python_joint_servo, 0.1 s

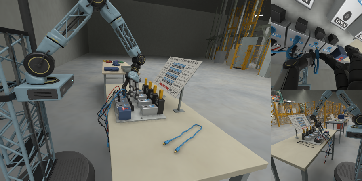R joints -15 36 -6 109 -10 61 82, 569 37 978, -38 -28 -88, 44 -89 10, 6, tips 0 -14 175, 30 95 176, 0 15 178, -30 107 171. Torso joints 552. Base. Camera 417 -839 1309, 24 92 -32, 97 -23 5
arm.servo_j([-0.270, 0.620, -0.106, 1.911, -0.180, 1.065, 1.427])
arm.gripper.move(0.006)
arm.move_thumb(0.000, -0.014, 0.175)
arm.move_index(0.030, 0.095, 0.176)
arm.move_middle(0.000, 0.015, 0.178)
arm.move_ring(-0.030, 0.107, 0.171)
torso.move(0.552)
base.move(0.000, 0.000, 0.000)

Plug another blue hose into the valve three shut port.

arm.servo_j([-0.274, 0.629, -0.107, 1.905, -0.180, 1.070, 1.431])
arm.gripper.move(0.000)
arm.move_thumb(0.000, 0.015, 0.158)
arm.move_index(0.030, 0.094, 0.176)
arm.move_middle(0.000, -0.032, 0.148)
arm.move_ring(-0.030, 0.107, 0.170)
